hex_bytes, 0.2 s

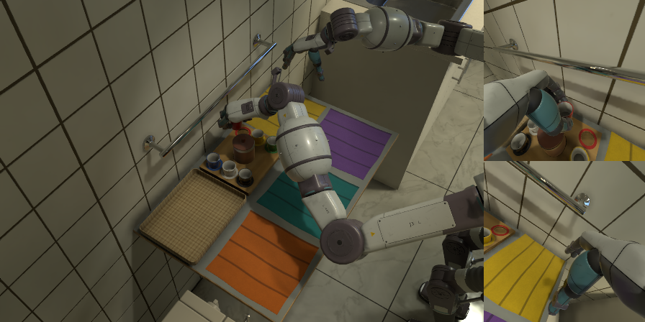R 198 1113 1317, 0 100 0, -85 0 52, 119, tips 21 -14 152, 30 130 154, 6 130 155. L -45 1117 1078, -16 89 42, 97 6 24, 36, tips 22 -30 153, 30 -87 154, 6 -84 154. Base. Camera 1278, -2 78 63, 100 2 0

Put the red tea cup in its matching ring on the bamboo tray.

8008008008008008000008008008008008008008008008009269258CD800800800D3D800800800800800800800800800800800800
